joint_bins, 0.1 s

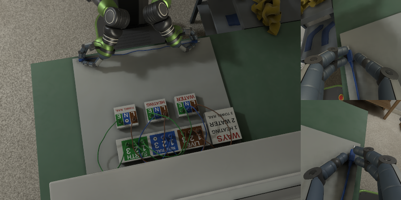R joints -27 -15 116 136 79 -15, 399 -259 31, 1 -81 -58, -92 -24 32, 11, tips 0 -15 146, 12 13 147, -12 14 147. L joints -33 -12 113 134 84 -11, 400 218 31, 1 81 -59, 91 -25 -33, 11, tips 0 15 146, 12 -13 147, -12 -14 147. Torso joints 547. Base. Camera 899 -114 992, -27 9 -96, 20 98 4

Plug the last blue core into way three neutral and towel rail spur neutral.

128 128 128 128 128 128 1 128 130 128 128 126 128 128 125 128 128 128 128 128 128 128 5 128 126 128 128 130 128 128 130 128 128 128 128 128
